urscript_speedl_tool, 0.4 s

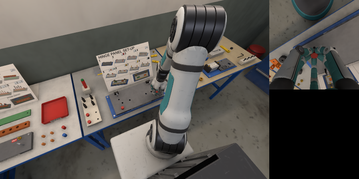R 168 745 492, 0 100 0, -50 0 86, 17, tips 0 -16 146, 15 -5 146, 10 14 146, -10 13 146, -15 -5 147. Base. Head -23 55. Camera 825, 0 82 57, 100 0 0

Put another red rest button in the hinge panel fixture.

speedl(in_tool([-0.001, -0.002, 0.010, 0.00, 0.00, 0.00]), a=5)
rq_move(251)
set_thumb([0.000, 0.000, 0.000])
set_index([0.000, 0.000, 0.000])
set_middle([0.000, 0.000, 0.000])
set_ring([0.000, 0.000, 0.000])
set_little([0.000, 0.000, 0.000])
set_base([0.000, 0.000, 0.000])
set_head([0.00, 0.00])
